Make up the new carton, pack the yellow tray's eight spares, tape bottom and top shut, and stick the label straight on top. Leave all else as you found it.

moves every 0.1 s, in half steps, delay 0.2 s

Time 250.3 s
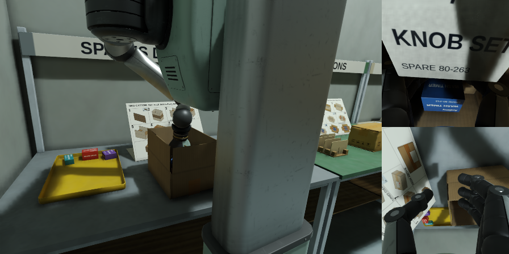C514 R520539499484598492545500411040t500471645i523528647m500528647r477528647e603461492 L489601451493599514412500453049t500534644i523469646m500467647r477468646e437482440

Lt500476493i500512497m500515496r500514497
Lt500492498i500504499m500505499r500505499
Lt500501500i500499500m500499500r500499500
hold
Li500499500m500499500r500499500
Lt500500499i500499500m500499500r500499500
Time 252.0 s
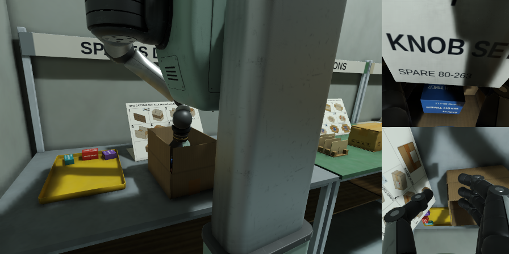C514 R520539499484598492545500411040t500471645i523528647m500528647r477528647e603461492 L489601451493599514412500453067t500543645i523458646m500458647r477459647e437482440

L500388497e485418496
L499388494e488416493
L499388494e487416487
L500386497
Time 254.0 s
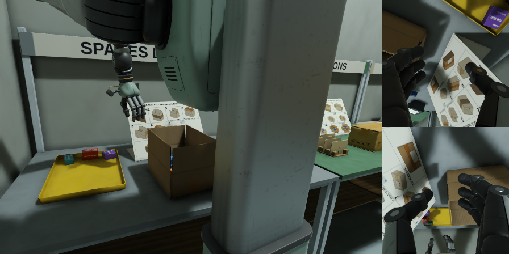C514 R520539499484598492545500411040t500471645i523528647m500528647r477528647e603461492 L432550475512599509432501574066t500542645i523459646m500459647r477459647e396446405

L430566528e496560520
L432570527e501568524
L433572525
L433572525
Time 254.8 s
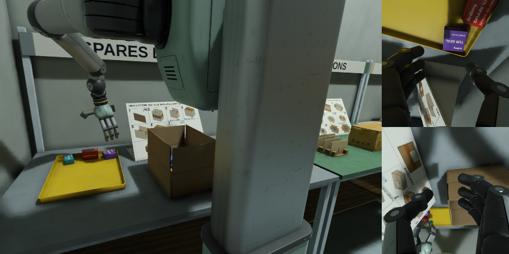C514 R520539499484598492545500411040t500471645i523528647m500528647r477528647e603461492 L401580488513599509439501579066t500542645i523459646m500459647r477459647e399472416

hold
hold
L503498497
hold
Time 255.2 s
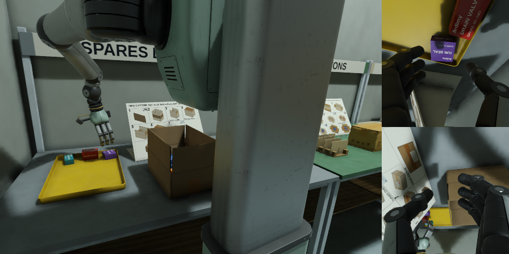C514 R520539499484598492545500411040t500471645i523528647m500528647r477528647e603461492 L398583490512599509439500579066t500542645i523459646m500459647r477459647e400474416

hold
L501500498
hold
hold
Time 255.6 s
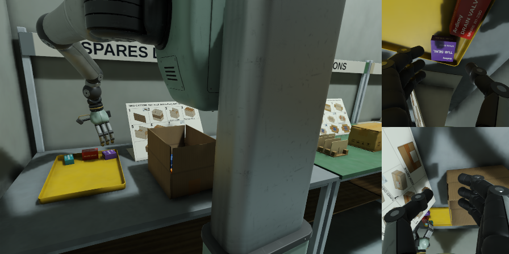C514 R520539499484598492545500411040t500471645i523528647m500528647r477528647e603461492 L398583490512599509439500579066t500542645i523459646m500459647r477459647e400474416

hold
L502530488
L502562481500502500500
L503562484
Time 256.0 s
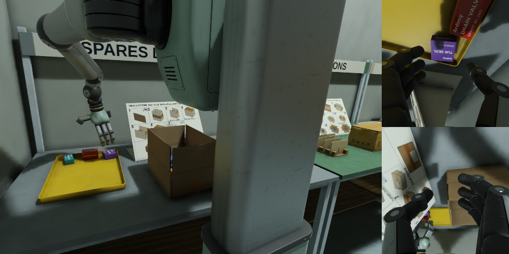C514 R520539499484598492545500411040t500471645i523528647m500528647r477528647e603461492 L398586489512599510439500579066t500542645i523459646m500459647r477459647e400476416

L502546494
L500538497
L501536496t500498500i500502500m500502500r500502500
L501520498t500495500i500505500m500505500r500505500
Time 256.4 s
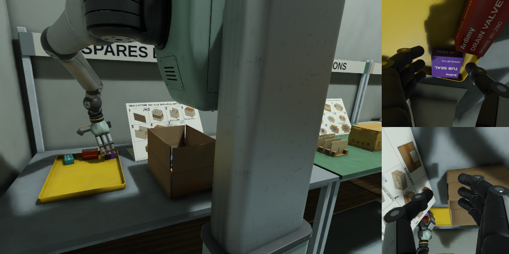C514 R520539499484598492545500411040t500471645i523528647m500528647r477528647e603461492 L398598488513599509440500580066t500542645i523459646m500459647r477459647e402483418

L501506498t500492500i500509500m500508500r500509500
L500498497t500489500i500511500m500511500r500511500
Lt500488500i500512500m500512500r500512500
Lt500494499i500502500m500502500r500502500
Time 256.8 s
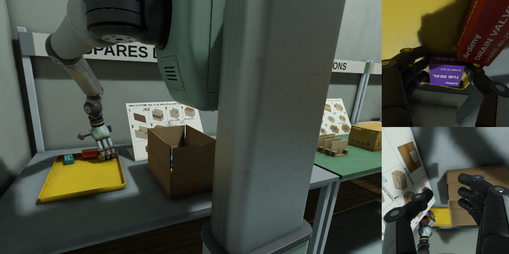C514 R520539499484598492545500411040t500471645i523528647m500528647r477528647e603461492 L398601488513599509440500580053t500536645i523467647m500466647r477467647e403486418

Lt500483495i500504499m500508498r500507498
Lt500472490i500508497m500514496r500513496
Lt500470489i500511497m500518496r500516496
L501498498t500470489i500512497m500522495r500521495
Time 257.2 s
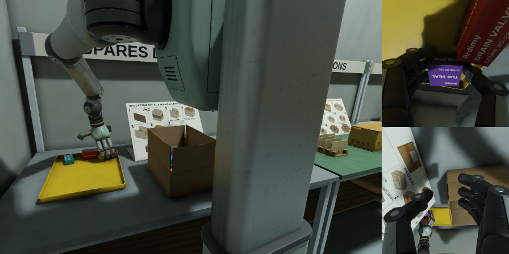C514 R520539499484598492545500411040t500471645i523528647m500528647r477528647e603461492 L398601488512599509440500580049t500532645i523474646m500465647r477467647e403486418

Lt500472490m500524494r500523494
L498498499i500504499
L498490499r500523495
L501450496
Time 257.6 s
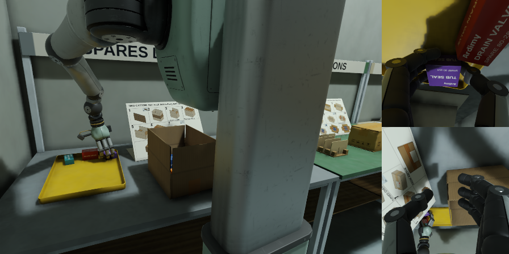C514 R520539499484598492545500411040t500471645i523528647m500528647r477528647e603461492 L398601488512599509440500580048t500530644i523485643m500465647r477466647e403486418

L506408492
L523392488
L541398484
L554404482498494499500
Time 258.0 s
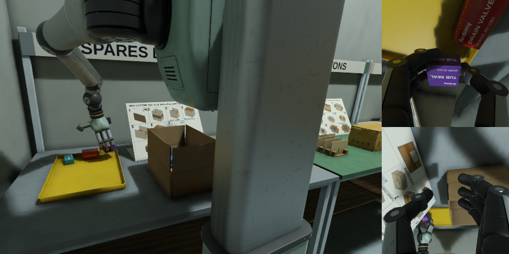C514 R520539499484598492545500411040t500471645i523528647m500528647r477528647e603461492 L400585487512599510440500580048t500530644i523485643m500465647r477466647e397475414

L562414481498482499500
L570426480497450500500
L576436477494418501500
L578444474494406501500
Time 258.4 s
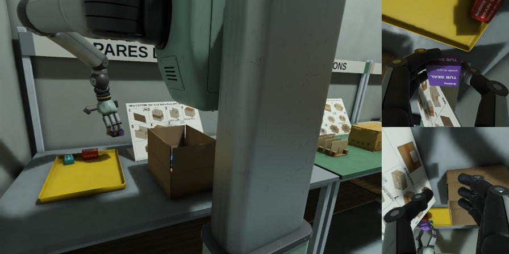C514 R520539499484598492545500411040t500471645i523528647m500528647r477528647e603461492 L413566484510599511426500567048t500530644i523485643m500465647r477466647e393465407

L579450476497404500500e511488514
L579454476498406499500e516486521
L577454478501408498500e523488529
L579460476503414500500e528482533
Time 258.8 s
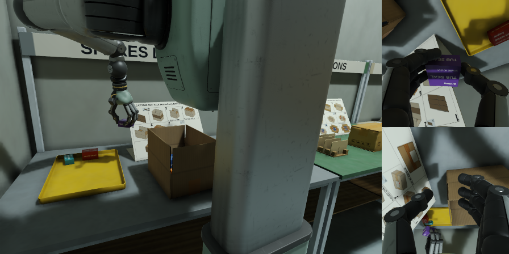C514 R520539499484598492545500411040t500471645i523528647m500528647r477528647e603461492 L430555479500599513400500502048t500530644i523485643m500465647r477466647e394462408

L584470473503436500500e540462540
L594478471503460500500e550444543
L598490469501480498500e560438544
L598500469e563452543
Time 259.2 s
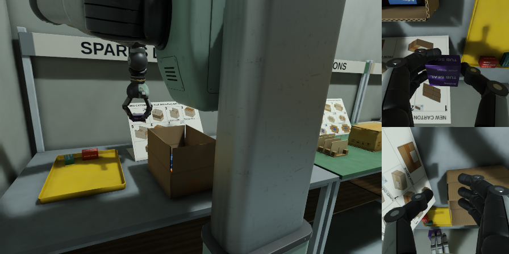C514 R520539499484598492545500411040t500471645i523528647m500528647r477528647e603461492 L448548474493599514411500455048t500530644i523485643m500465647r477466647e402454416

L598502469e561478545
L596502470e567480544
L596504470e576478543
L588502471500500500500e569488538
